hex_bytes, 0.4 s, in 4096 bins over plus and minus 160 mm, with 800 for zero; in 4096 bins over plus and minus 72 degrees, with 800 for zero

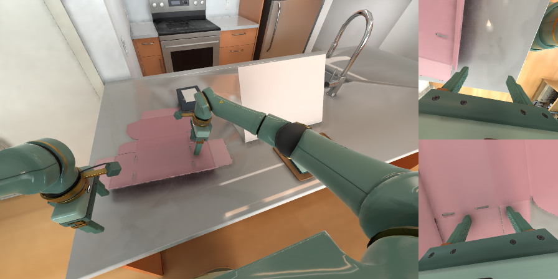R -61 504 444, -25 97 -6, -25 0 97, 78. L -281 428 152, -1 100 1, 27 1 -96, 85. Base. Camera 521, 0 73 68, 100 0 0

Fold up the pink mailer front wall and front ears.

80080080080080080045D7D96439DC8008008003AD800800800
